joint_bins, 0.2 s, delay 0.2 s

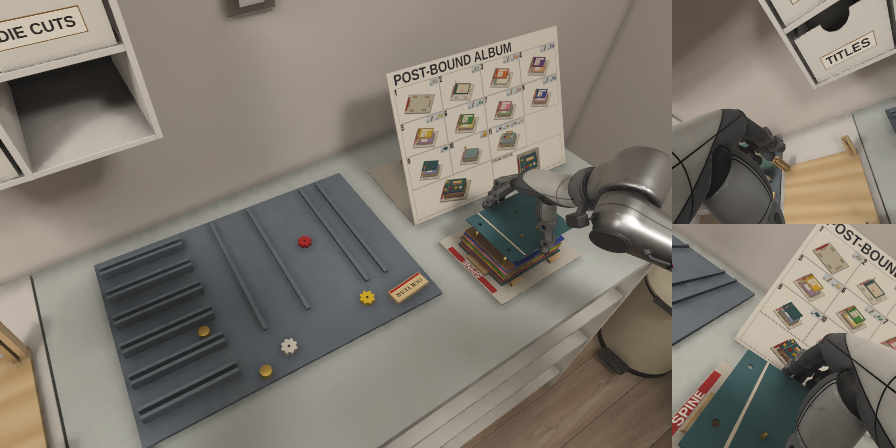R joints -32 34 12 131 19 -61 32, 350 -525 860, 10 0 -99, 92 -39 9, 104, tips 8 -16 130, 25 112 135, 7 112 135, -11 113 131. L joints 64 64 -48 117 58 -85 63, 673 251 1166, 0 0 -100, -100 0 0, 104, tips 9 10 133, 25 -112 135, 7 -113 135, -11 -113 131. Torso joints 787. Base. Camera 280 118 1473, 40 -54 -74, -81 -59 0

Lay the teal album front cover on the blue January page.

128 126 126 125 126 131 127 236 128 128 128 128 128 128 128 128 128 128 128 128 128 128 128 128 128 128 128 255 128 128 128 128 128 128 128 128 128 128 128 128 128 128 128 128
